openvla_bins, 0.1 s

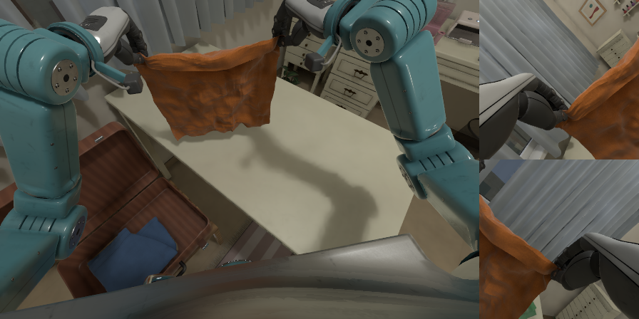R 89 -259 434, -26 2 97, -39 -92 -8, 0, tips 15 44 122, 20 56 125, 4 53 123. L -202 -210 405, 2 -2 100, -3 100 2, 0, tips 14 -44 123, 21 -53 125, 5 -53 124. Base. Head -10 58. Camera 1377, 0 -53 -85

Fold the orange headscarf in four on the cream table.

127 131 125 130 128 129 0 128 128 128 128 128 128 128 128 128 125 130 124 130 129 129 0 128 128 128 128 128 128 128 128 128 128 128 128 128 128
